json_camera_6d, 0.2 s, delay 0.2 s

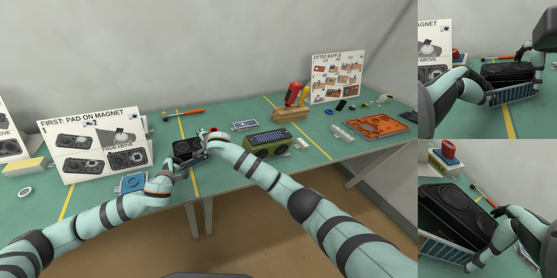R -33 28 692, -15 51 84, -26 -85 46, 81, tips 13 -22 97, 18 100 98, 3 100 99. L -109 103 629, 48 13 87, 58 69 -43, 0, tips 13 -34 104, 17 -45 105, 3 -44 105. Base. Head 2 37. Camera 566, 0 -71 -70
{"right": {"position": [-0.033, 0.028, 0.692], "rotation": [-0.952, 0.152, -0.266, -0.264, -0.845, 0.464], "gripper": 0.081, "thumb": [0.013, -0.022, 0.097], "index": [0.018, 0.100, 0.098], "middle": [0.003, 0.100, 0.099]}, "left": {"position": [-0.109, 0.103, 0.629], "rotation": [0.653, -0.714, -0.253, 0.585, 0.688, -0.431], "gripper": 0.000, "thumb": [0.013, -0.034, 0.104], "index": [0.017, -0.045, 0.105], "middle": [0.003, -0.044, 0.105]}, "base": [0.000, 0.000, 0.000], "head": [0.027, 0.644]}

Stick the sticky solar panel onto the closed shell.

{"right": {"position": [-0.033, 0.032, 0.696], "rotation": [-0.952, 0.151, -0.266, -0.264, -0.845, 0.464], "gripper": 0.081, "thumb": [0.013, -0.017, 0.100], "index": [0.018, 0.091, 0.103], "middle": [0.003, 0.093, 0.104]}, "left": {"position": [-0.109, 0.103, 0.629], "rotation": [0.653, -0.714, -0.252, 0.585, 0.687, -0.430], "gripper": 0.000, "thumb": [0.014, -0.044, 0.100], "index": [0.017, -0.038, 0.102], "middle": [0.003, -0.040, 0.103]}, "base": [0.000, 0.000, 0.000], "head": [0.028, 0.644]}
